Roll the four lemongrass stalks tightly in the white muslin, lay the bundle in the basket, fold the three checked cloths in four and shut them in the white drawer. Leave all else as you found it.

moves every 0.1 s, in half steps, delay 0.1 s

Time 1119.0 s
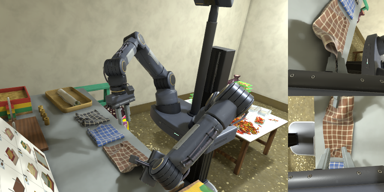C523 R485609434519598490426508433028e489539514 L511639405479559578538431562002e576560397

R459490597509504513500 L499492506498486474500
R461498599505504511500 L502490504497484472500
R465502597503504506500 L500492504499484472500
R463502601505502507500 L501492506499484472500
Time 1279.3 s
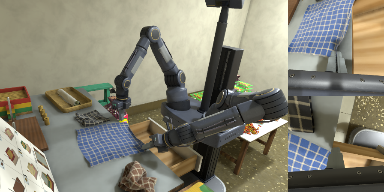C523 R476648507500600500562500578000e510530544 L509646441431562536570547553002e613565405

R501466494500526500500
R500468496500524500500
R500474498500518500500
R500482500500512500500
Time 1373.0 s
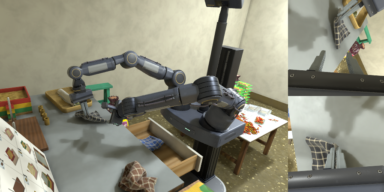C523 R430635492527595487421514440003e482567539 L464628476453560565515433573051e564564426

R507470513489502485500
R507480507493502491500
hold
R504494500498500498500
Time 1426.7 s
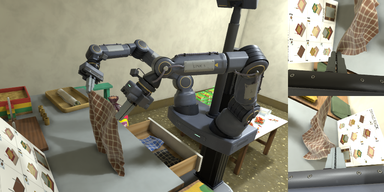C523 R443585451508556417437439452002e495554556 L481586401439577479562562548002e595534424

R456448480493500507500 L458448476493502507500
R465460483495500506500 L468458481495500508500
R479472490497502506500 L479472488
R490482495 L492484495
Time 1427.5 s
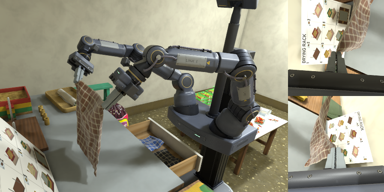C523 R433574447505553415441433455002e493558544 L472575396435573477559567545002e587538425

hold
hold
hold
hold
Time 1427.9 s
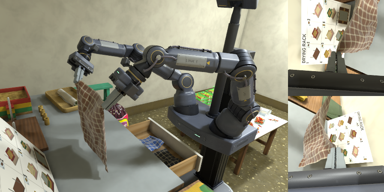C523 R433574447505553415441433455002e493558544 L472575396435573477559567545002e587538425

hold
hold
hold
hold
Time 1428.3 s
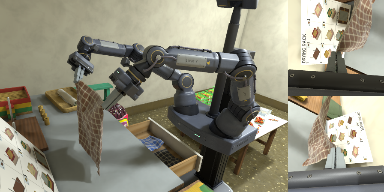C523 R433574447505553415441433455002e493558544 L472575396435573477559567545002e587538425

hold
hold
hold
hold
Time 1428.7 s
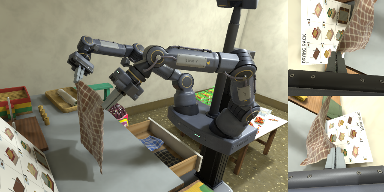C523 R433574447505553415441433455002e493558544 L472575396435573477559567545002e587538425

hold
hold
hold
hold
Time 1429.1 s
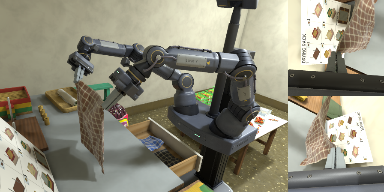C523 R433574447505553415441433455002e493558544 L472575396435573477559567545002e587538425

hold
hold
hold
hold
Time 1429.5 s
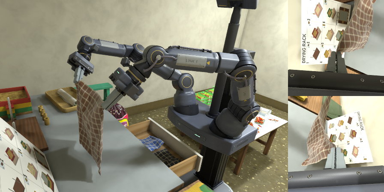C523 R433574447505553415441433455002e493558544 L472575396435573477559567545002e587538425

hold
hold
hold
hold
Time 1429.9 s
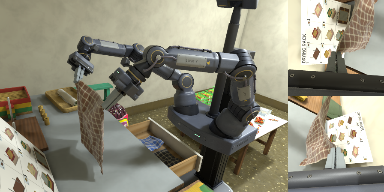C523 R433574447505553415441433455002e493558544 L472575396435573477559567545002e587538425

hold
hold
hold
hold
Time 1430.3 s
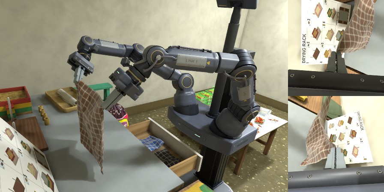C523 R433574447505553415441433455002e493558544 L472575396435573477559567545002e587538425

hold
hold
hold
R511510507500500498500 L512510505
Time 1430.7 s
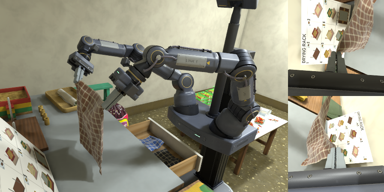C523 R433574447505553415441433455002e493558544 L472575396435573477559567545002e587538425

R519524516 L521524512502500498500
R528538527502500496500 L532538519502500496500
R535546529505498494500 L540546524505500494500
R539552532505498494500 L544552526505500492500
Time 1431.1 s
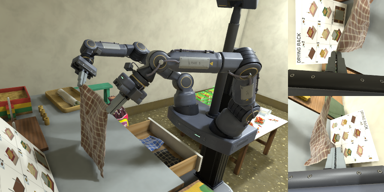C523 R437580451506554416439435454002e493556550 L476581399437574478560565546002e591536424

R541554530505500494500 L544552528505500492500
R541552530505500492500 L541552530505500492500
R541552530507500493500 L541554530505500494500e519496494
R541552530507500495500 L540552528505502494500e517496494
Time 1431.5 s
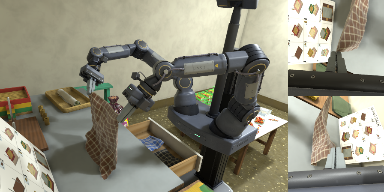C523 R445592457509556418436440452002e495554560 L485592405441578480563560548002e596533425

R542550528505500494500 L540552528507502493500e514496497
R541550530505500492500 L541552530507500493500e512494501
R539552530505498492500 L541552530505500494500
R541550530505498494500 L541550530505500494500
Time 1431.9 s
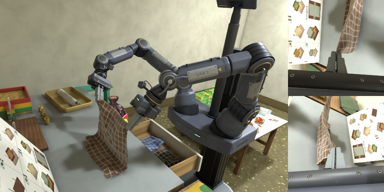C523 R453603463511559420433445450002e497553568 L493604411444581484566556550002e600531424

R543548532504500496500 L543548530505500494500
R545544532504500496500 L545544532503500494500
R545542532 L545544534502500496500
R545544534502500496500 L547546534502500496500
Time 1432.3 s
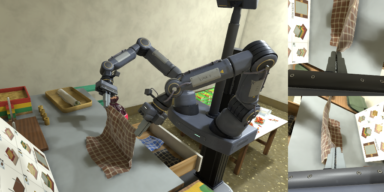C523 R461612469513560421432448449002e500553574 L500613416447583486568552552002e602529426

R545542534502500496500 L545542532502500496500
R547544534504500496500 L547544532502500496500
R547544532504500496500 L547544534502500496500
R547540534502500496500 L547540534502502496500
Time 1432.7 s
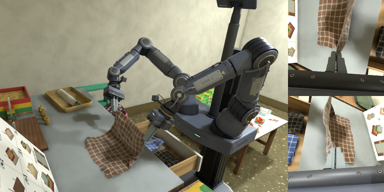C523 R471623477515562423431451447002e502553581 L511623424449585487569549553002e604527429

R549536537502498496500 L549538537502502496500
R553530539502498496500 L553532537504500496500
R555524539504500496500 L555526539504500496500
R555518539504500496500 L555518539502500496500
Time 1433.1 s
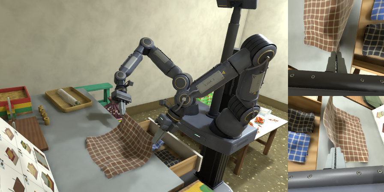C523 R481630485517562424429454446002e505553587 L521631432451587489571546554002e604525433

R557516539 L556516543502500496500
R556514541502500496500 L556514543502500496500
R558512542502500496500 L558514542502500496500
R556512541502500496500 L557514539502500496500
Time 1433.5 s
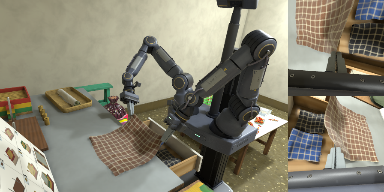C523 R492633493518564425428456446002e511551593 L532634440453588491572544554002e607521439

R551512537 L551512537
R539508530 L541510530
R528504519 L528508521
L515504509
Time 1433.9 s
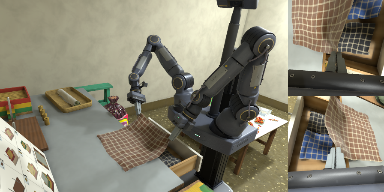C523 R502636500519564425428458445002e518550599 L541636447454589491572543554002e609518446

R506500501
hold
hold
hold
R494488495504500498500 L495490493502500496500e511506473
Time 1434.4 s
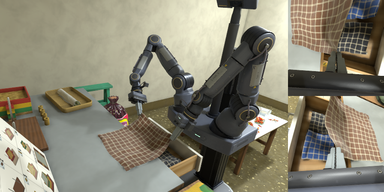C523 R503636501519564425428458445002e519549599 L542637448454589491572542555002e609518447

R487480491509502495500 L487482489507500495500
R479470484513502491500 L480472482511502491500
R474462480515502489500 L474462480515502489500
R466460475517502488500 L468460477517502486500
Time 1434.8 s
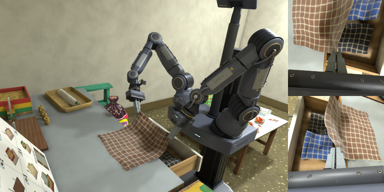C523 R499632499521568430425465443002e518545594 L538633445459591496574536556002e613520439

R463466470515502485500 L464466477515502485500
R459472468513500485500 L460472472513502485500
R457478468511500485500 L457478470513502485500
R457484466511500485500 L457484466513500485500
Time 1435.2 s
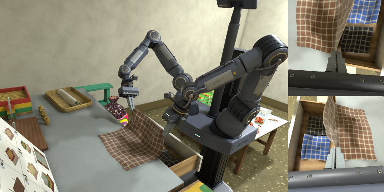C523 R491625492528573437422479441002e514541584 L530626440469595506578522559002e613524429

R457488466511500485500 L457490466512500483500
R457494466514500483500 L455496466512500483500
R455500466514500483500 L455500466514500483500
R455506464514500483500 L455506464514500483500
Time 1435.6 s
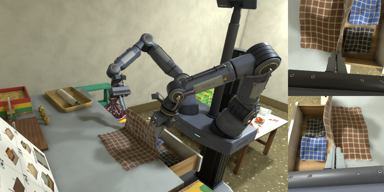C523 R481623485537574444421494440002e505546576 L521624433481597516580506560002e604531423

R457510466514500483500 L457510466514500483500
R459518468514500483500 L461518468512500483500
R461524468511500485500 L461524470509500485500
R463530470509502487500 L462530472509500487500
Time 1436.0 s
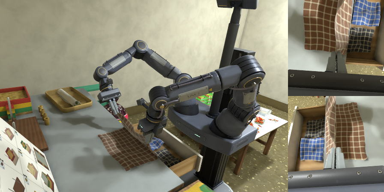C523 R472627478546574451421510439002e495555563 L512627425493597525580490560002e591541417

R466530475509502489500 L466532473509498489500
R476524480507500491500 L476526480507500491500
R485518485505500494500 L485518487505500492500
R495508491502500496500 L492508495
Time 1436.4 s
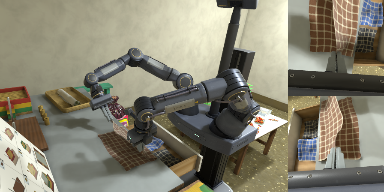C523 R465632473552573455422519441002e489566553 L505633420501595531578480559002e580553415

R498502498 L500502498
hold
hold
R504498500
hold
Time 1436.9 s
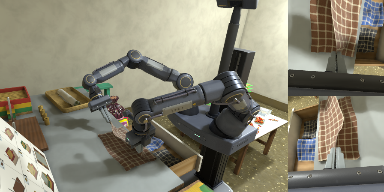C523 R464633472553572456422521441002e488568550 L504634420501595531578480559002e578555415

hold
hold
R496504498504500498500 L494504495502500496500
R491512493508498499500 L487512491503500494500
R485522487512498497500 L479522484503500490500
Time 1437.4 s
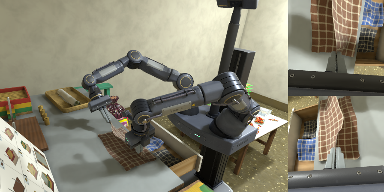C523 R464634472553573457422522441002e488568550 L503635419503595532578478559002e577556415

R481526486512498495500 L478524482503502488500
R481528484514498495500 L478528482505502488500
R481532486514498495500 L478532482505500488500
R485534487516496497500 L481536484505500488500
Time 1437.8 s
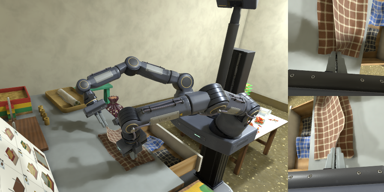C523 R459640469556575465424530442002e486576539 L498640415511593535576470557002e567568417

R487536489514496497500 L485536487507500491500
R493526491512498499500 L491528491505500494500
R496516496508498499500 L496516496502500496500
R502506498 L502506500
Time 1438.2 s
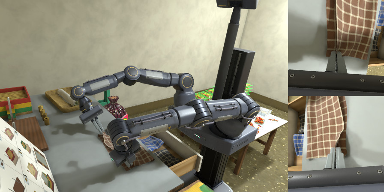C523 R456646466558577473426537444002e486586527 L495647412516591538574463556002e557586423

hold
R504498502
hold
hold
hold
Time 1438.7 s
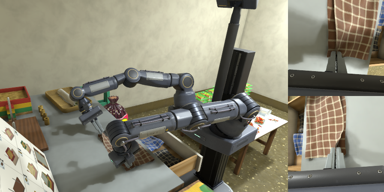C523 R456647466559577474426538444002e487589524 L494648412517591538574463556002e555592426

hold
R506498501
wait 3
R504498502500500500520 L506498503500500500520
hold
hold
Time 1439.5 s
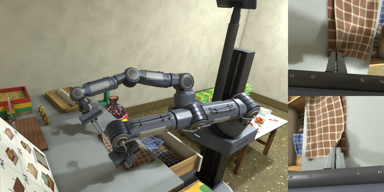C523 R456647466559577475426538444002e486588525 L494648412517591538574463556002e555592426

hold
hold
hold
hold
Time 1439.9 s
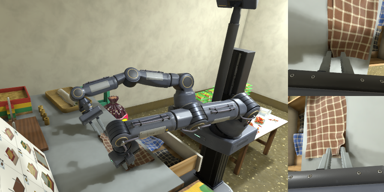C523 R456647466559577475426538444022e486588525 L494648412517591538574463556022e555592426

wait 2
R494496495498500504500 L496500496495500506500
R487496491495500506500 L491498491491500513500
R479492488493500509500 L485492487486500519500
R477488490491502511500 L485484487484500521500
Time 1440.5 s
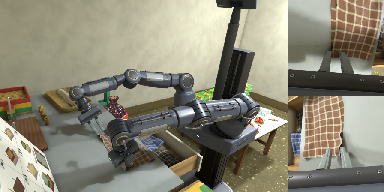C523 R454647465557578473426535443022e487590523 L493648411512593534576469557022e557587424

R476474498489502511500 L485472491482500520500
R477462508485502511500 L490458497482500516500
R482456518483502510500 L493452507485500513500
R488456525483502508500 L496454518485500509500
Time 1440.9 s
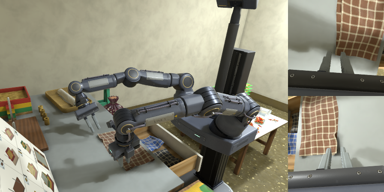C523 R448641465550579465423523441022e487588524 L489641409500597523579486560022e563572420

R493460528486502505500 L502458526487500507500
R495464532486502505500 L505458533488502505500
R497466532486502503500 L505462531489502505500
R499468530486500503500 L505464531490500503500
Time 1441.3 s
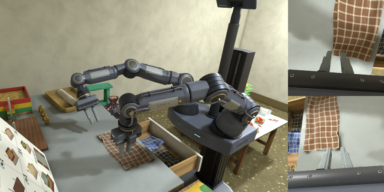C523 R446634471547577456421514440022e485579536 L489633415495599513580496560022e567560422

R500476522490500503500 L506474523492500501500
R501484514494500501500 L503482516496500502500
R501490506 L501490506498500502500
hold
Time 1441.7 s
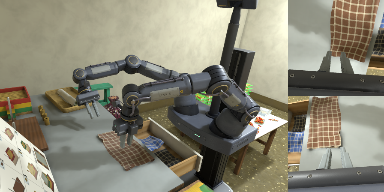C523 R446629475546574451421509440022e486575544 L489628419494599508580500561022e569554426

hold
hold
R504498502502506496518 L503500508500500500512
R504496504507512493500 L500502518
R503496508511518487500 L497502528
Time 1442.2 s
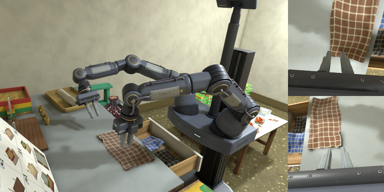C523 R446629475546574451419511442022e486575545 L490628420494599508580500560022e570553426

R503496508514522483500 L497502532498500500500
R503496510514524481500 L497504534
R503496510516524481500 L497504536
R505496509516524479500 L495504536500500498500
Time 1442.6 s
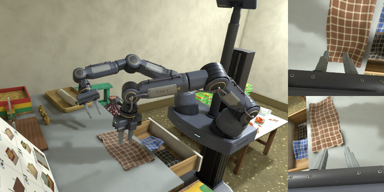C523 R446629477547573450414526457040e486574545 L488629427494600507580501560034e568552429

R505494509516524479500 L495502536498500498500
R503496510516524481500 L497502536
R503496508514524483500 L497502534
R505496509514524481500 L497504534
